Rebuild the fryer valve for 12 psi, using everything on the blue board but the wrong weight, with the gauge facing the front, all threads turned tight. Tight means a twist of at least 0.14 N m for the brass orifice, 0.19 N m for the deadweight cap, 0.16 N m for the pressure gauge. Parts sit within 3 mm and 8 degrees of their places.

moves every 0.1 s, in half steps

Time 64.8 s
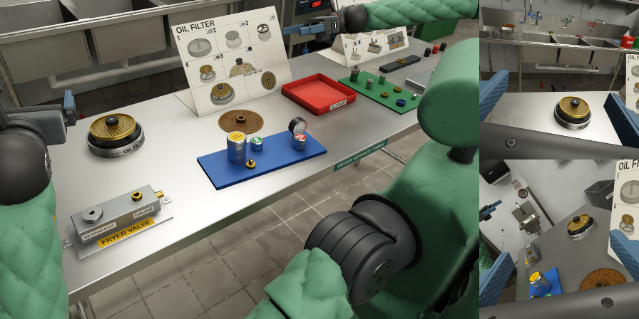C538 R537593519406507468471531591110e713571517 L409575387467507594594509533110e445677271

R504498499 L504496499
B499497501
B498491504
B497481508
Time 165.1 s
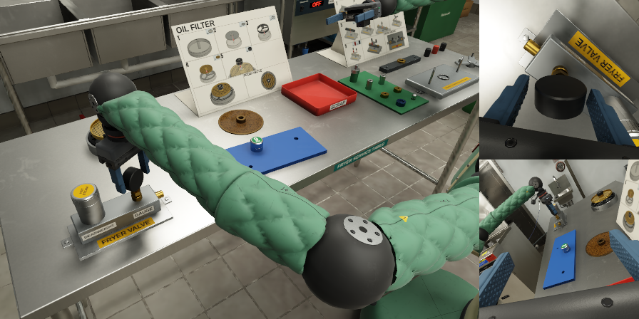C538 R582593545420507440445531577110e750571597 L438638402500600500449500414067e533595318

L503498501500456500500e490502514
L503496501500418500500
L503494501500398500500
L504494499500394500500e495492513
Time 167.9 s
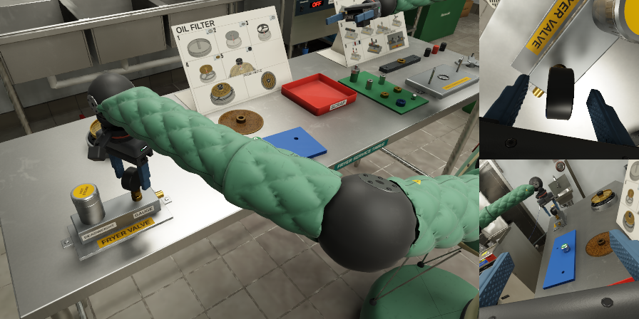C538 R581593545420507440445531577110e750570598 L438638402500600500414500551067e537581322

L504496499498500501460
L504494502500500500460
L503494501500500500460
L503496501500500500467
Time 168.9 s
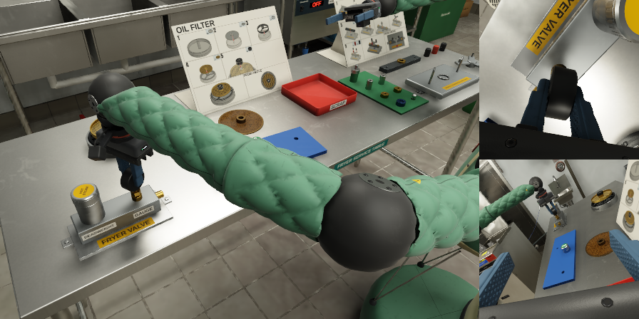C538 R581593545420507440445531577110e750571598 L438638402500600500415500553023e537581322

L504496499500588500500e488516508
L504496499500608500500
L503496501500608500500
L503496501500608500500e487518509
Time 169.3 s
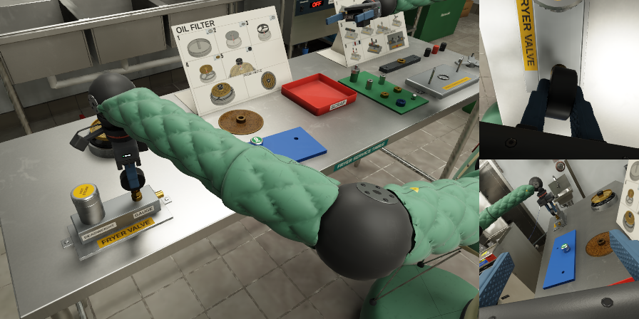C538 R581593545420507440445531577110e750571597 L438638402500600500476500597023e536583321

L503496501500608500500
L503496501500606500500
L504496502500606500500e488514511
L504496502500610500500
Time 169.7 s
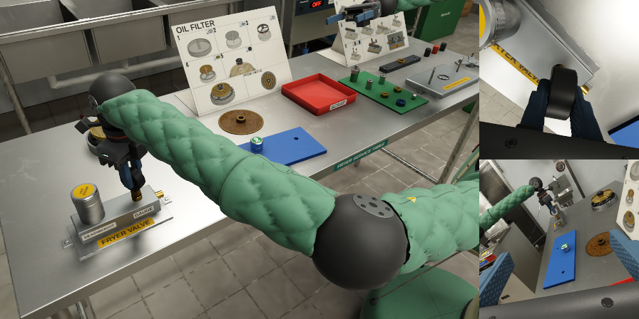C538 R581593545420507440445531577110e750571598 L438638402500600500551500586023e535587320

L504496502500610500500
L504496502500610500500e488512511
L504496502500610500500
L505496504500606500500
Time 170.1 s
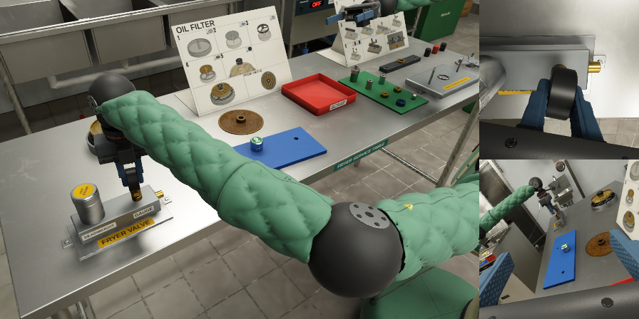C538 R581593545420507440445531577110e750571598 L438638401500600500597500525023e535590319

L505496504500608500500e489512512
L505496504500610500500
L505496504500608500500
L507496503500608500500e489508512
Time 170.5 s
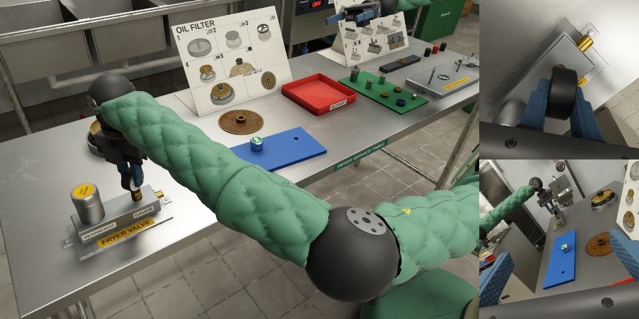C538 R581593545420507440445531577110e750571597 L438638402500600500586500449023e534592319

L507496503500608500500
L507496503500610500500e489508512
L507496503500610500500
L507496503500608500500e489510512
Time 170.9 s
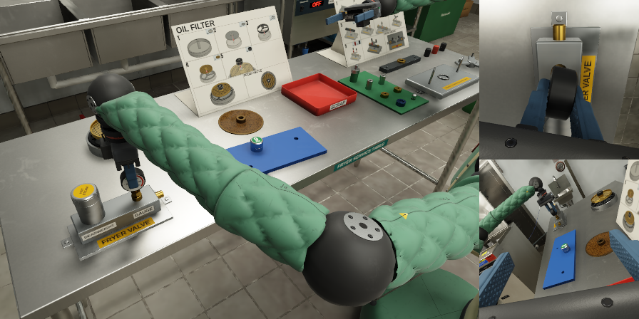C538 R581593545420507440445531577110e750571597 L438638402500600500524500403023e534594318

L507496503500610500500
L507496503500608500500e489510512
L508496502500602500540
L508496502500564500540
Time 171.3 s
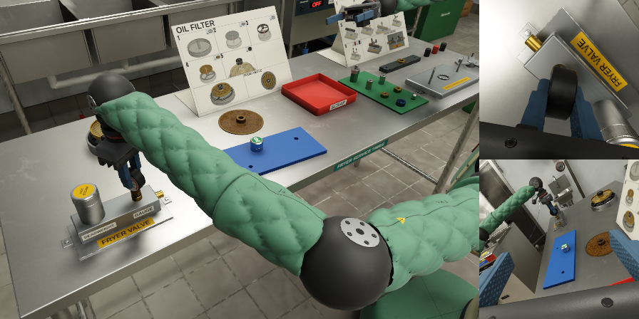C538 R581593545420507440445531577110e750571598 L438638402500600500453500412023e533596318

L508496502500524500540
L507496500500504500540
L503496501500500500520
hold
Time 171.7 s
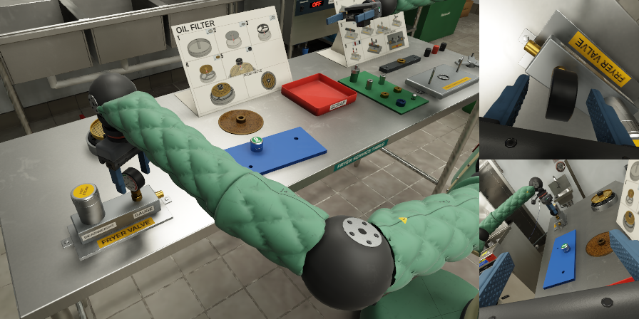C538 R582593545420507440445531577110e750571598 L438638402500600500448500414067e533596318

L501498502500492500500
L502496499500456500500
L504494499500416500500e493494515
L504494499500394500500
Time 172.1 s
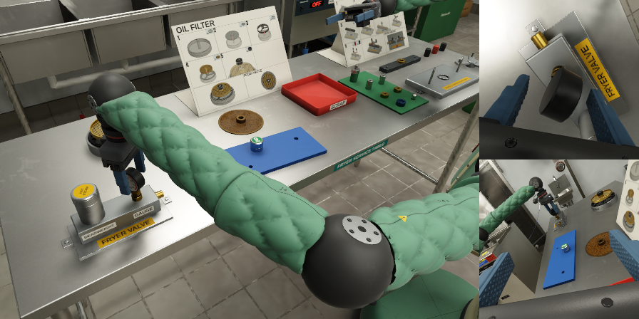C538 R581593545420507440445531577110e750571598 L438638402500600500487500401067e533595318

L503496501500392500500e493494515
L503494501500394500500
L503496501500392500500
L503496501500394500500e494490516
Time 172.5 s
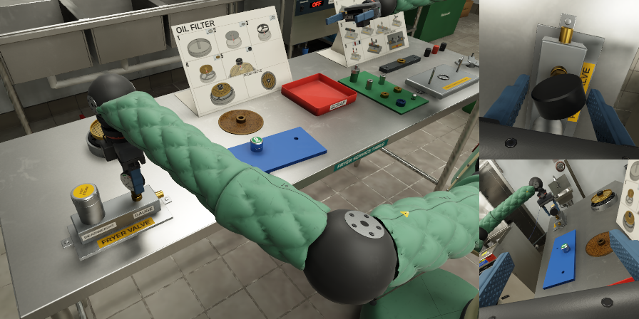C538 R581593545420507440445531577110e750570598 L438638402500600500560500420067e534593319

L503496501500392500500
L504496499500392500500e495492513
L504494499498390501500
L503496501498392501500e496490515
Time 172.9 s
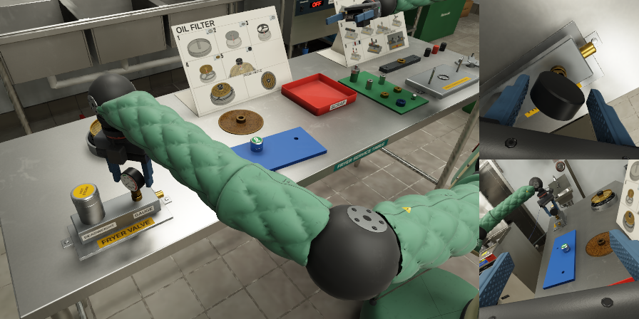C538 R581593545420507440445531577110e750570598 L438638402500600500599500486067e534591319

L503494501500392500500
L503496501500392500500
L503496501500392500500e496488515
L503496501500392500500
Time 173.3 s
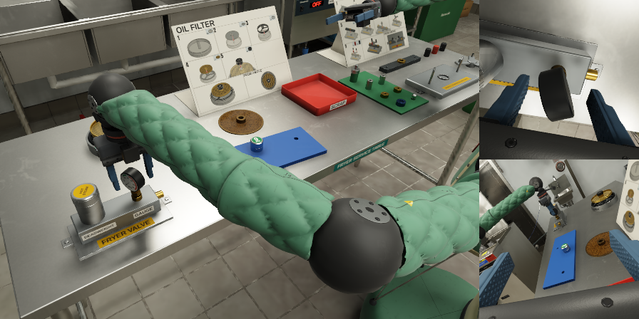C538 R581593545420507440445531577110e750570597 L438638402500600500579499561067e535589320

L503496498500394500500e496488515
L504494499498392501500
L503496501498390501500e497486517
L504494502500390500500
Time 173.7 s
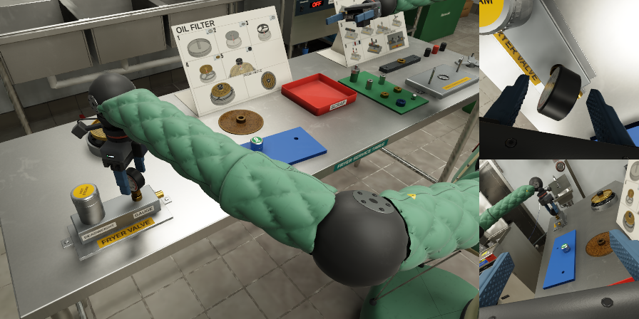C538 R581593545420507440445531577110e750570598 L438638402500600500514500599067e536586320

L503496501500394500500e495488518
L503496498498392501500
L504496499498392501500e497486517
L503494501500394500500
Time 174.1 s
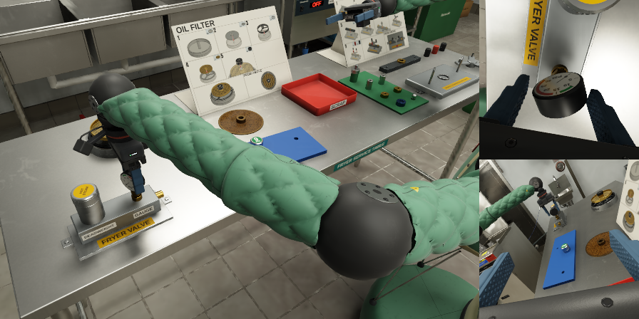C538 R581593545420507440445531577110e750570598 L438638402500600500439500580067e536583321

L503496501500402500500
L503496501500434500500
hold
hold
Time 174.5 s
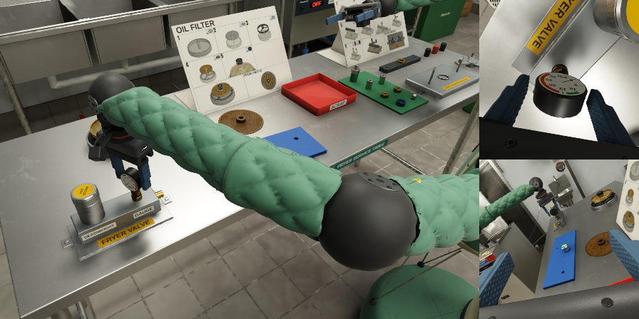C538 R581593545420507440445531577110e750570598 L438638402500600500414500551067e537580322

L503496501500500500460
L503496501500500500460
L504494499498500501460
L504494499499502503490
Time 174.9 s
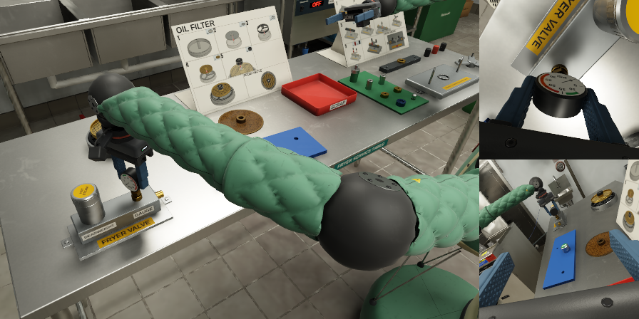C538 R581593545420507440445531577110e750570598 L438638402500600500414500551053e537580322

L504494499500502500490
L504494499500500500490
hold
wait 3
L504494499500544500500e490514510
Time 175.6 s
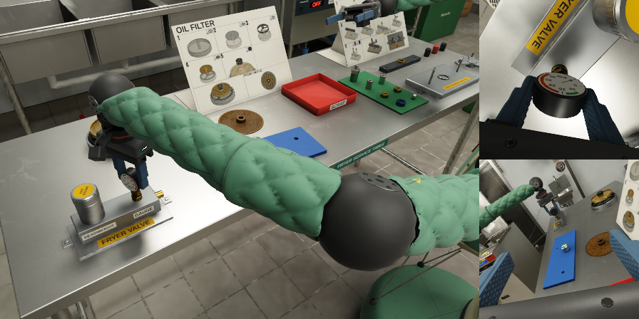C538 R581593545420507440445531577110e750570598 L438638402500600500414500551053e537580322

L504494499500588500500
L504494499500608500500
L503494501500608500500e487516509
L503494501500608500500
